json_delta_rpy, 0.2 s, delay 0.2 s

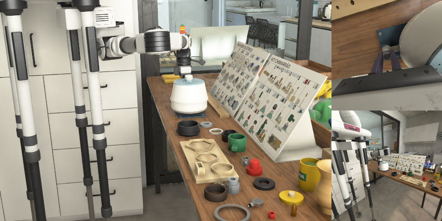R 552 -88 73, 0 0 -100, -31 -95 0, 21. Base. Camera -273 -1662 527, 40 87 -29, 90 -43 -3

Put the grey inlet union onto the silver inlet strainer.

{"arm": {"position": {"x": 0.0, "y": 0.0, "z": 4.4}, "grip": 0.33}}
